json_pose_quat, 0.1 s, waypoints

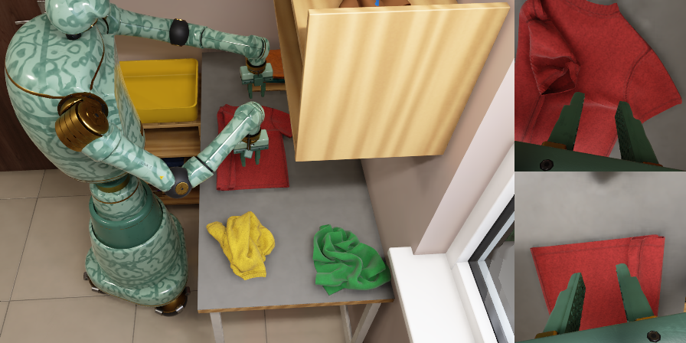R 484 -146 959, 0 0 -100, -100 -1 0, 34. L 563 168 961, 0 1 -100, 100 0 0, 34. Base. Camera 319 -1159 2193, 11 61 -78, 98 -18 0
{"right": {"position": [0.484, -0.146, 0.959], "rotation": [0.002, 0.709, -0.705, 0.000], "gripper": 0.034}, "left": {"position": [0.563, 0.168, 0.961], "rotation": [0.002, -0.707, -0.707, -0.005], "gripper": 0.034}, "base": [0.000, 0.000, 0.000]}

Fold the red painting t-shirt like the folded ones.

{"right": {"position": [0.484, -0.146, 0.958]}, "base": [0.004, 0.002, -0.004]}
